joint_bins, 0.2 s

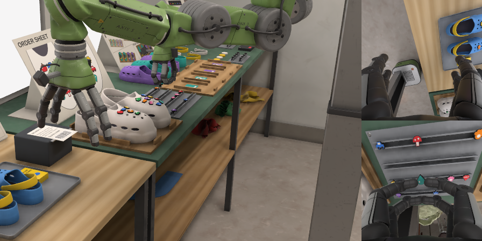R joints 7 3 46 49 133 131 -139, 521 -248 70, -10 2 -99, -8 -100 -1, 9, tips 18 -13 131, 18 12 131, -18 6 128, -18 -6 128. L joints 50 15 69 23 128 138 -118, 414 593 227, 0 0 -100, 97 -26 0, 126, tips 18 74 147, 18 -74 147, -18 -74 147, -18 74 147. Torso joints 788. Base. Camera -87 1448 626, 28 -89 -36, -95 -32 4

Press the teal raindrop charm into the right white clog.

112 106 141 154 127 139 159 0 128 128 128 128 128 128 128 128 128 128 128 128 128 128 128 128 128 128 128 255 128 128 128 128 128 128 128 128 128 128 128 128 128 128 128 128
